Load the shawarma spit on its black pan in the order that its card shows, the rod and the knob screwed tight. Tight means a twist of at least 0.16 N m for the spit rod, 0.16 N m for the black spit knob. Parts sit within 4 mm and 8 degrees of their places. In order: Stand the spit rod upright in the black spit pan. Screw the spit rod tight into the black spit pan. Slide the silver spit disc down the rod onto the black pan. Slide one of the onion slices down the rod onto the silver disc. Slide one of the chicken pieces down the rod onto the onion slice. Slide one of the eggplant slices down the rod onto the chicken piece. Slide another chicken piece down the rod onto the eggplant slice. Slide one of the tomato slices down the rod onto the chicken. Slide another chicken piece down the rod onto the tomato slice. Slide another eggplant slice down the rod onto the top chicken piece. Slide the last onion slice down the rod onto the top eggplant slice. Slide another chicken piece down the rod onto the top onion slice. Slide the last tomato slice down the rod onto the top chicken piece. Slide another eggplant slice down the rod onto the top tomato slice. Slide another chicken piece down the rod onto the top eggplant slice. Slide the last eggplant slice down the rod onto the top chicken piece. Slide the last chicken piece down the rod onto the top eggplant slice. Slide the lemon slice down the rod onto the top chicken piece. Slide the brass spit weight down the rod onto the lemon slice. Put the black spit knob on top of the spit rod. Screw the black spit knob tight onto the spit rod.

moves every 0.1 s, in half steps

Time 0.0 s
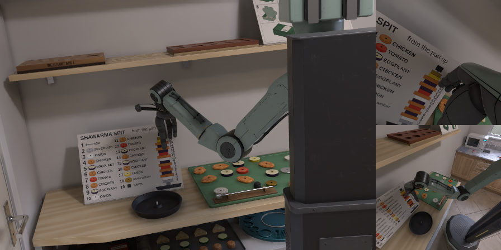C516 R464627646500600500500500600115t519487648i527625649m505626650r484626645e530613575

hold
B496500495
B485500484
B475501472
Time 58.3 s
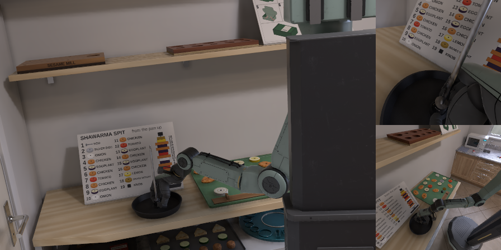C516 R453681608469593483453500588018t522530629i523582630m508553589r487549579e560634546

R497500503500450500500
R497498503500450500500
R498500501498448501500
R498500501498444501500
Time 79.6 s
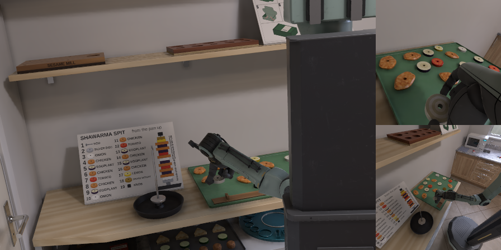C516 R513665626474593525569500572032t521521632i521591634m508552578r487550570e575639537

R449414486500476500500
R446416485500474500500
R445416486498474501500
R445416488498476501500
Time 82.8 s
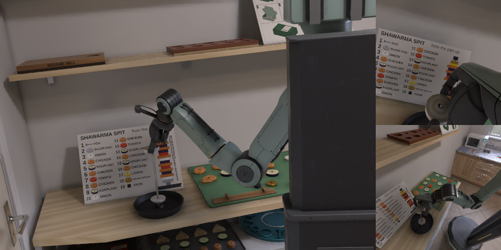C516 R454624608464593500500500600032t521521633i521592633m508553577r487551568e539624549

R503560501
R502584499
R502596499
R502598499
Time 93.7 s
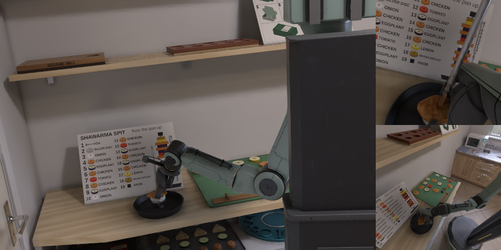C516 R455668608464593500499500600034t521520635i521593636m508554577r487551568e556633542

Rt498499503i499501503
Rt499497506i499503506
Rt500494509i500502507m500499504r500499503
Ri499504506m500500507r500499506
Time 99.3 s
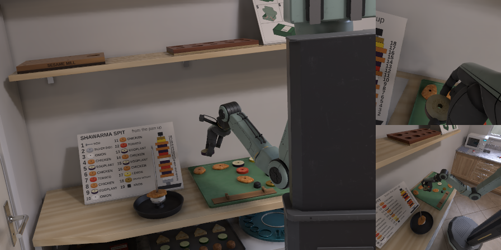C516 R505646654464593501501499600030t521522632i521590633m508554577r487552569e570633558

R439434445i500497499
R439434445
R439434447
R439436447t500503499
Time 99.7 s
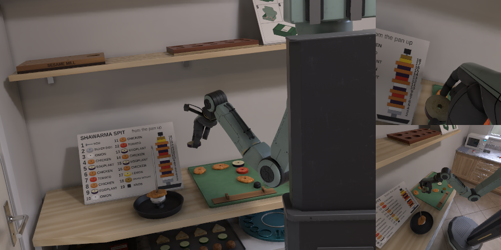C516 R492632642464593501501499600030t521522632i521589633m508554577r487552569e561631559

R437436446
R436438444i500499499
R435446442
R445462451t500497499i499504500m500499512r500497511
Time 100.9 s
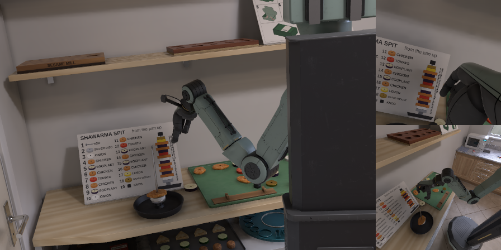C516 R475622628465594500500500600037t518518638i520595639m508552590r487548580e550627557

R521584526500498500500t499499501
R524590527501496502500t500499501
R524594527501496502500t501499501
R523594525t502499501
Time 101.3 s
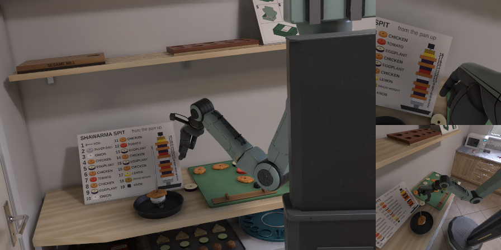C516 R480641634464593499497500600039t518516639i519596641m508552590r487548580e560632553

R524594527500498500500
R525594529500496500500
R529586534
R536572539503498501500
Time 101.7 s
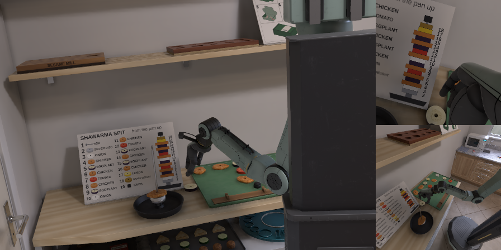C516 R485662640465594497494501600039t520516640i519596641m508552590r487548580e567634551

R532550537
R524528527
R512512514
R504502505
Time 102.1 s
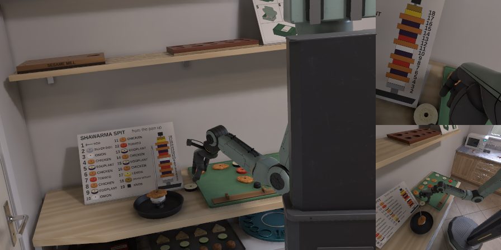C516 R491669646464593497494500600039t520516640i519596641m508552590r487548580e569635551

hold
hold
R496514500
R489528500500498500500
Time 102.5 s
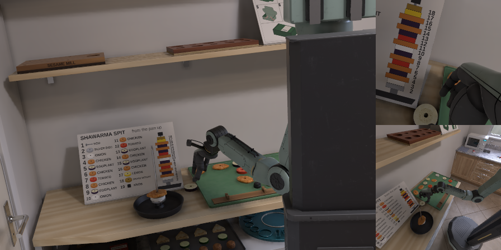C516 R490670646464593498494500600039t520516640i519596641m508552590r487548580e569635551

R485540500
R482546499
R484542498
R487530499t501502497i501498497
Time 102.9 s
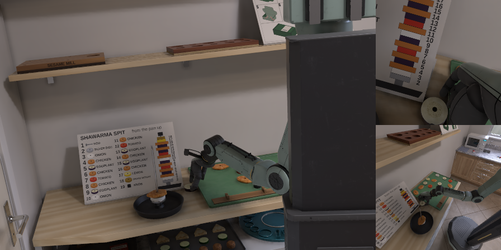C516 R487680646464593497493500600039t520516640i519596641m508552590r487548580e568634552

R493520499t502505491i502495492
R496512500i502496492
R498512501t501504492i501496493
R498508501t499501503i500499502m500500499
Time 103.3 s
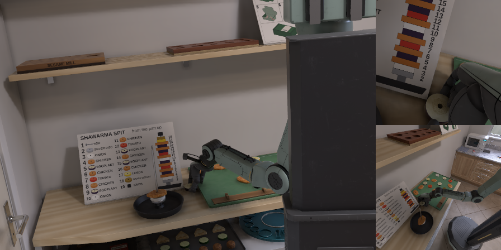C516 R485683646464593497493500600032t522521631i521592633m508552590r487548580e567634552

R500504500t499503504i500496503m500500496r500500497
Rr500500496
R499508498t500504499i500495498m500500496
Ri501495497m500500496r500500497
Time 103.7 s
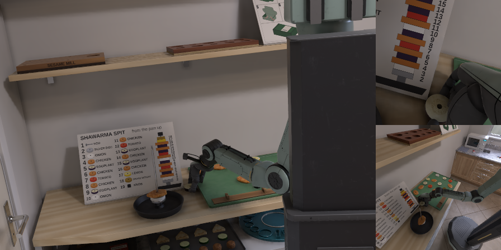C516 R485683646464593498493500600031t521521634i521591635m508552586r487549576e567634552

R500506500m500500496r500500497
R502492499m500500496r500500497
R506474500i500497499m500500496r500500497
R506446498m500500496r500501497
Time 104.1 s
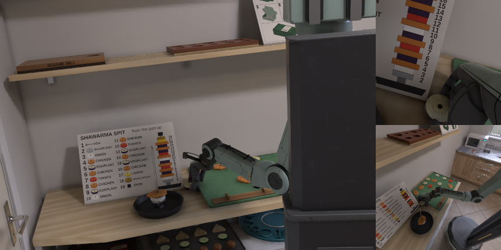C516 R486681646464593497493500600030t521521633i522590634m508552581r487549572e568634552

R503426492
R491410484500502500500t501504499m500501498r500501498
R479404476
R473402472m500501499r500501498
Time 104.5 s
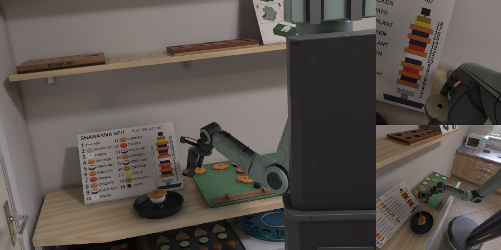C516 R484662643464593499494499600030t521522632i521590633m508553577r487550570e566634552

R472404468499502498500
R473402470
R470402469
R470402469498500501500
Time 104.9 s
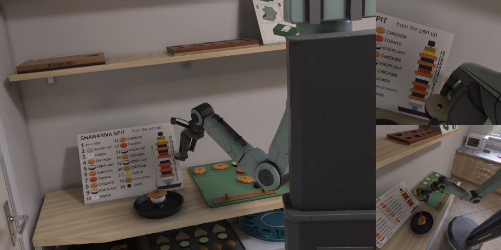C516 R478641636464593499496499600030t521523632i521590633m508553577r487551568e559631555

R470404469498502501500
R466408464
R460414454497502499500
R451432442
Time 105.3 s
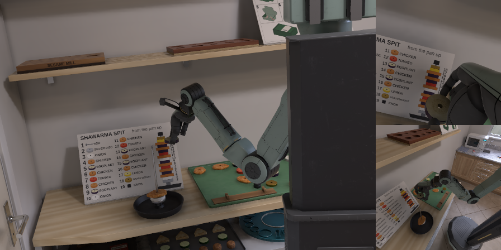C516 R471620628464593499498500600030t521523632i521590633m508553577r487551568e547625558

R442452431500502500500
R439478425
R443496430
R458504450
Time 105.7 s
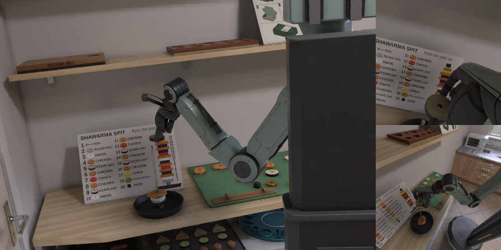C516 R459614614464593500499499600030t521523632i521590633m508553577r487551568e538622553

R475504469498500501500
R489502485
hold
R500498500500500500500
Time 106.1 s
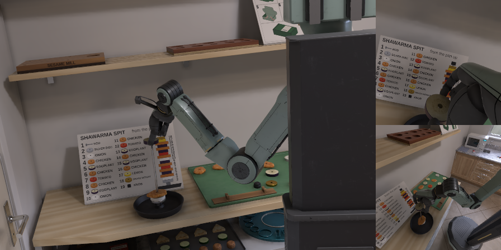C516 R454615608464593500499500600030t521523632i521590633m508553577r487551568e536622551

hold
R500502500
R499510503
R499520503
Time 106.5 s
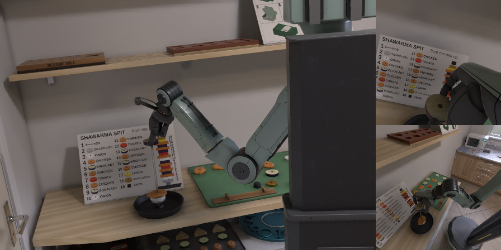C516 R454617608464593500499500600030t521523632i521590633m508553577r487551568e537622551

R500526500
R500528500
R499518503
R502506504500502500500
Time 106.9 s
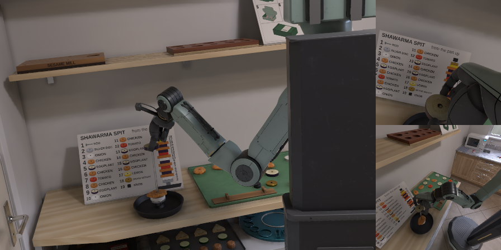C516 R454621609464593500499500600029t522523632i521589633m508553577r487551568e539624550

R504502500r500501500
R503502497t500503499
R498504496
R495504498
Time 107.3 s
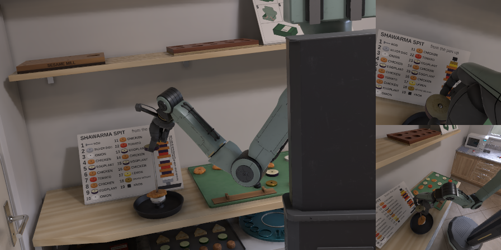C516 R454622608464593500500500600029t522523632i521590633m508553577r487551568e539624549

R497512499i500497499
R501526502
R503550501
R502572499
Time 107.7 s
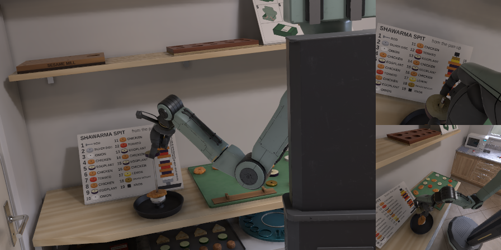C516 R454630608464593500500500600029t522523632i521589633m508553577r487551568e542626548

R500584500
R500588500
R500590500
R502590499
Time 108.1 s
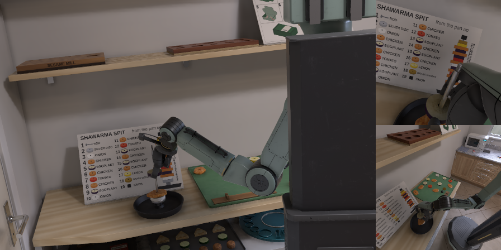C516 R454650608465593500500500600029t522523632i521589633m508553577r487551568e550630545

R502586499
R500578500
R500556500
R500534500t500502499i500498499
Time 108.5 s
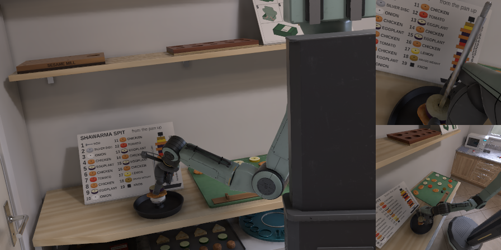C516 R454665608464593500500500600029t522523632i521589633m508553577r487551568e554632542

Rt500501500i500499500
R502500499t500500501i500500501
R500494500t500499502i500501502
R500494500t498500502i499501503
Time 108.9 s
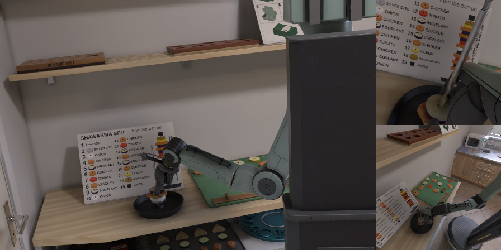C516 R454666608464593500500500600031t521522633i521591635m508553577r487551568e555633542

Rt499499503i499501503
Rt499497506i499502506
Rt498494509i499502507m500499504r500499503
Ri499505506m500500507r500499506
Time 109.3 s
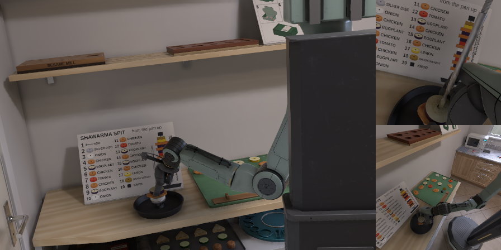C516 R454665608464593500500500600037t519517641i520594642m508553579r487551570e555633542

Rt499497503i500504502m500499509r500499506
R511498500t500499500m500500507r500499506
R524496501t501499500i500501500m500500505r500498505
R549494504r500498504
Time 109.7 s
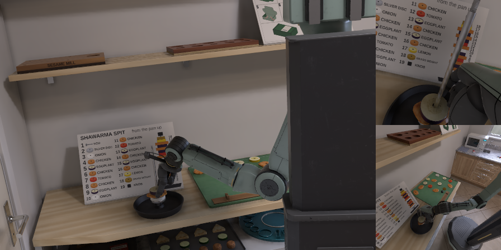C516 R458665608464593500500500600040t519515643i520598643m508553588r487549578e557633542

R573490509t501499500m500500502r500499503
R588492520500504500500
R593496533500506500500
R592500540500508500500
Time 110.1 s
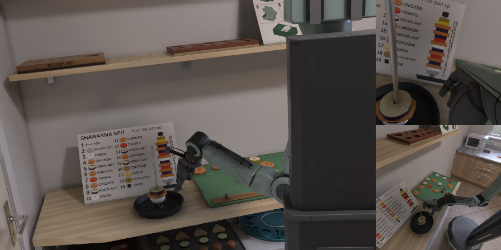C516 R478663614464593501503500600041t520515642i520598644m508552589r487548580e569637539

R590502545499510498500
R589502548499510498500
R589500548500508500500
R591500547502508499500
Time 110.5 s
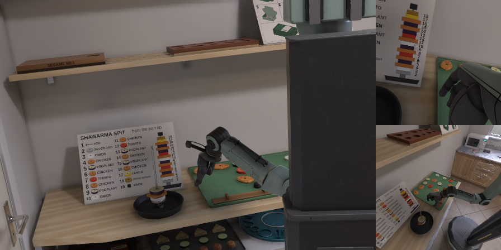C516 R497663625464593503510500600041t520515642i520598644m508552589r487548580e578639537

R590502545502510499500
R590502545499510498500
R588502546499510498500
R589500548502510499500
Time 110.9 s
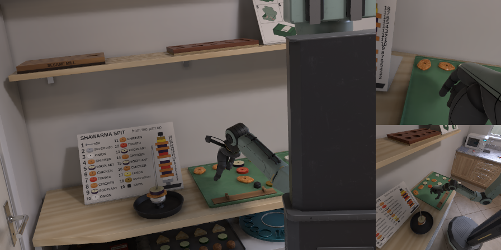C516 R515664634464593505516501599041t520515642i520598644m508552589r487548580e583639535

R591500547502510499500
R591502547502510499500
R590502545501510497500
R585508543501510497500
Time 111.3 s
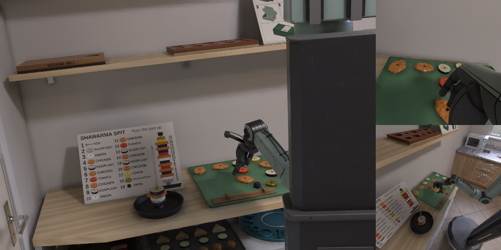C516 R538664646465593508524500597041t520515642i520598644m508552589r487548580e585640535

R578514544502508499500
R561516533500506500500
R539514521499506498500
R519508510
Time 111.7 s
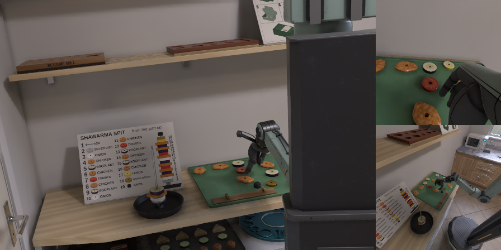C516 R550667652465593509528501596041t520515642i520598644m508552589r487548580e586639537

hold
hold
hold
hold
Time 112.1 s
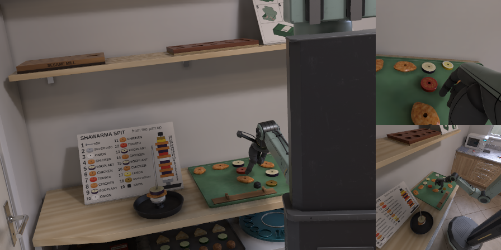C516 R550667652466593510528500596041t520515642i520598644m508552589r487548580e586639537

R494514502
R490530502
R484540504
R483546505
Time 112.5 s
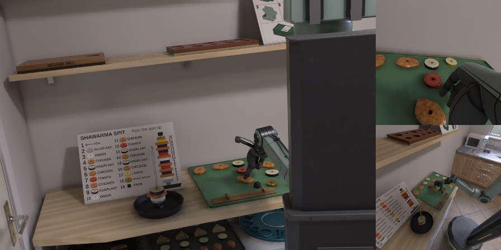C516 R547674653466594510528500596041t520515642i520598644m508552589r487548580e586639537

R484542504
R488532503t500501497i500498497
R494520500t501505492i501495492
R496512502t501505492i501496492
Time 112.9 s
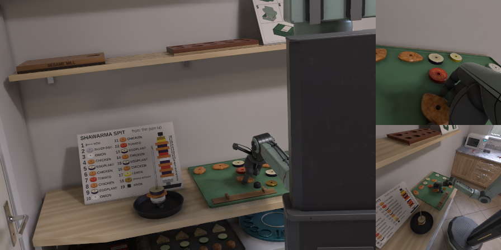C516 R545681654466594510528500596036t521518637i520593638m508552589r487548580e586639537

R496512502t501505492i502496492
R498510501t499501501i500499501
Rt499502503i500496503m500500497r500500497
Rm500499496r500500496
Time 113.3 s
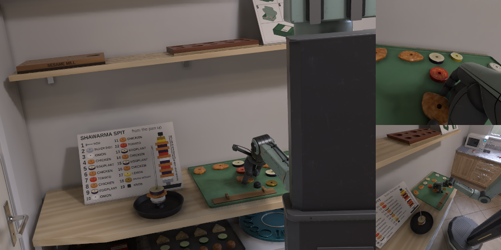C516 R545681654466593510528500596033t521521636i521593637m508553588r487548578e586639537

R499508498500500500500t500503499i501495498
Rt500503498m500500496r500500496
R500506500m500500496
R502492499m500500496r500500497
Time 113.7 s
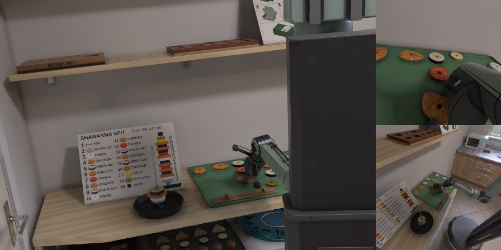C516 R545682654466593510528500596032t521521634i521591636m508552583r487548574e586639537

R501474497m500500496r500501497
R497448493
R488428486500498500500m500501497r500501497
R463424478500496500500
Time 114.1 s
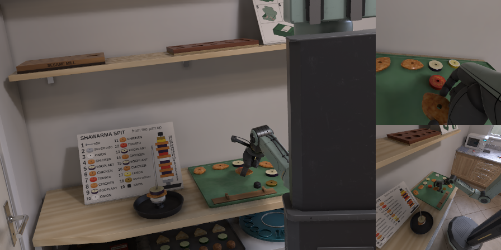C516 R543669652466593510527500596032t520520634i521591635m508553579r487550570e586639537

R440428470500494500500t501504499m500501498r500501498
R428432467500492500500
R425434464498492501500
R425436464498492501500
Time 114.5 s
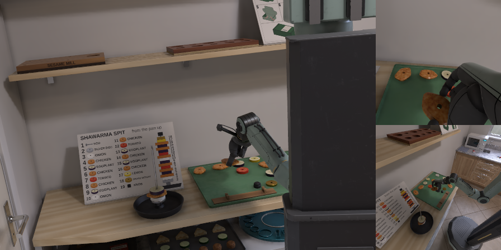C516 R527654644465593509523499597033t521521634i521591635m508553577r487550569e582639539

R427436465498492501500
R425436464498492501500
R423434465498492501500
R425434464498492501500
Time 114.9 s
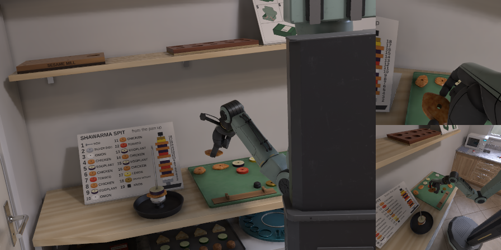C516 R511640636465593507517499598032t521521634i521591635m508553577r487550569e575637545

R425434464498492501500
R425434466500492500500
R425436466500492500500
R425438464498492501500
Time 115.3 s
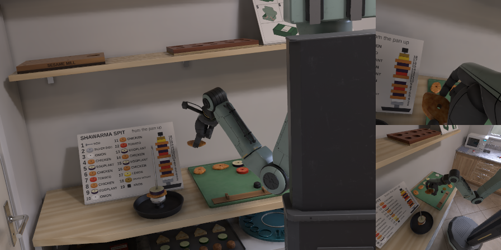C516 R494626628465593505512499599032t521521634i521591635m508553577r487550569e563633551

R425438464498492501500
R421446461498490501500
R416456459500490500500
R411470456500492500500
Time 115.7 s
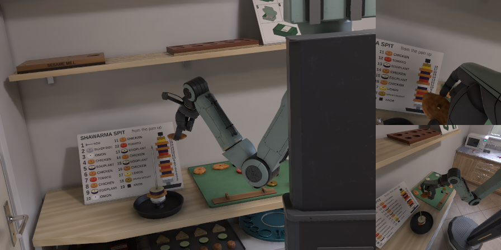C516 R476615619464593503506499600032t521521634i521591635m508553577r487550569e549627554

R411482456498492501500
R414494458498492501500
R421502461501494502500
R443506471501496502500
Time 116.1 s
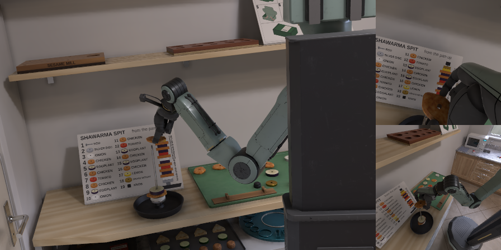C516 R457614610465594501501500600032t521521634i521591635m508553577r487550569e538622552

R466504481
R486500493
hold
R502500499500498500500
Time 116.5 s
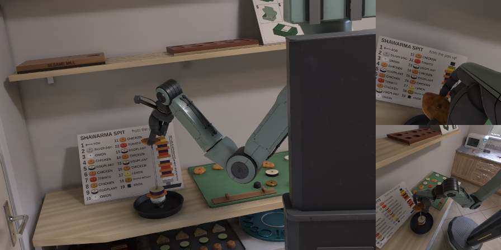C516 R454615608464593500500500600032t521521634i521591635m508553577r487550569e536621551

R502500499
hold
R500500500
R501510502
R502520504
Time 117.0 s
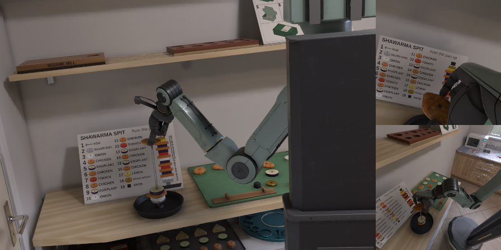C516 R454616608464593500500500600032t521521634i521591635m508553577r487550569e536622551

R501526502
R500528500
R501518502
R500506504
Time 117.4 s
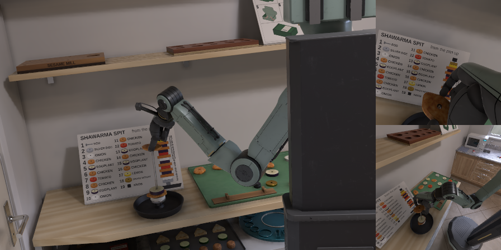C516 R454621609464593500500500600032t521521634i521591635m508553577r487550569e539624550

R502502499
R505502496
R498500496
R495504498
